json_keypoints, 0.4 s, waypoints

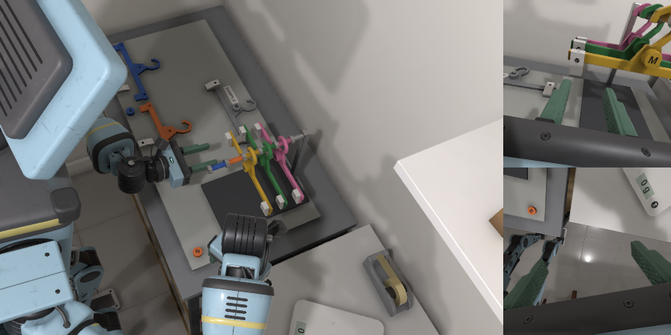R 376 -301 1081, 0 1 -100, 43 -91 -1, 110. L 471 72 932, 99 1 -17, 0 -100 -4, 42. Base. Camera 188 -583 2072, 28 43 -86, 90 -42 8
{"right": {"points": [375.9, -301.5, 1201.2, 348.0, -241.9, 1081.6, 403.2, -359.6, 1080.7]}, "left": {"points": [352.3, 70.4, 952.3, 470.7, 40.3, 931.0, 470.5, 102.7, 933.6]}, "base": [0.0, 0.0, 0.000]}

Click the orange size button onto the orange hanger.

{"right": {"points": [376.5, -302.0, 1200.5, 348.4, -242.4, 1081.0, 403.6, -360.0, 1080.0]}, "left": {"points": [342.2, -28.0, 974.3, 412.7, -57.9, 876.8, 422.0, 3.4, 884.8]}, "base": [0.0, 0.1, 0.000]}
